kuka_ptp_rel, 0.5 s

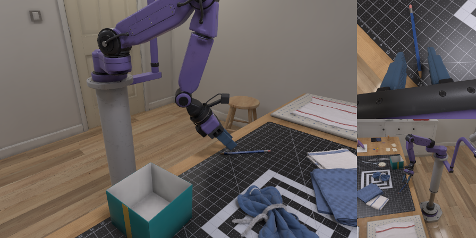R joints 14 -40 62 136 160 59 -9, 414 180 54, 42 54 -73, 79 -62 0, 38. Camera 789 -384 434, -67 61 -41, 68 73 -1

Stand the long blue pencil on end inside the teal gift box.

PTP_REL {A1 -0.94, A2 0.36, A3 6.02, A4 -4.53, A5 0.97, A6 1.12, A7 -0.52}
GRIP(26.7)
